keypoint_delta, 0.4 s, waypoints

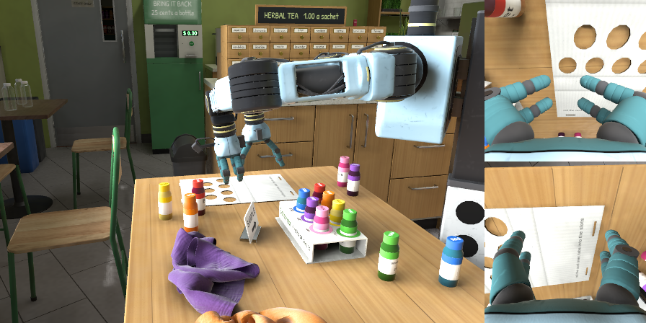R 56 381 1208, 12 99 2, 98 -13 18, 112, tips 19 -66 131, 19 66 131, -19 66 131, -19 -66 131. L -26 379 1048, 14 99 3, -18 0 98, 35, tips 19 26 110, 19 -26 110, -19 -26 110, -19 26 110. Base. Camera 436, 0 29 96, 100 0 0

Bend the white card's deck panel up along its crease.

R508536499500500499500500499t500500500i500500500m500500500r500500500 L499501499503500497501500505t500500500i500500500m500500500r500500500 B500500500
